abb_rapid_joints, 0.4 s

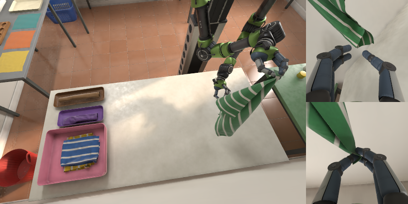R joints -39 19 124 -85 -92 -33, 595 -76 626, 97 -17 15, 12 94 31, 0, tips 0 -3 146, 12 4 147, -12 6 147. L joints -44 -20 90 142 9 -101, 453 -24 159, 97 -23 11, -5 -57 -82, 25, tips 0 22 146, 12 -21 146, -12 -20 146. Torso joints 766. Base. Camera 844 -563 1057, -44 6 -90, 16 99 -1
T_ROB_R: MoveAbsJ [-39.4,18.8,124.2,-84.7,-92.5,-33.3], vmax, fine, tool0;
T_ROB_R: g_MoveTo 0.0;
T_ROB_R: Set_thumb [0.0,-3.4,145.9];
T_ROB_R: Set_index [11.5,4.2,147.1];
T_ROB_R: Set_middle [-11.5,6.2,147.4];
T_ROB_L: MoveAbsJ [-43.8,-19.5,90.2,142.0,9.2,-100.7], vmax, fine, tool0;
T_ROB_L: g_MoveTo 25.4;
T_ROB_L: Set_thumb [0.0,21.6,145.7];
T_ROB_L: Set_index [11.5,-21.3,146.3];
T_ROB_L: Set_middle [-11.5,-20.5,146.1];
Set_torso [766.4];
Set_base [0.0,0.0,0.0];

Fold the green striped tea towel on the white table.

T_ROB_R: MoveAbsJ [-40.9,19.3,124.0,-86.2,-92.9,-33.3], vmax, fine, tool0;
T_ROB_R: Set_thumb [0.0,15.6,134.6];
T_ROB_R: Set_index [11.5,-11.0,139.4];
T_ROB_R: Set_middle [-11.5,-9.6,139.6];
T_ROB_L: MoveAbsJ [-50.0,-16.3,89.1,128.2,24.9,-91.5], vmax, fine, tool0;
T_ROB_L: g_MoveTo 25.2;
T_ROB_L: Set_thumb [0.0,21.7,145.3];
T_ROB_L: Set_index [11.5,-21.2,146.4];
T_ROB_L: Set_middle [-11.5,-20.3,146.2];
Set_base [0.0,-0.1,0.0];
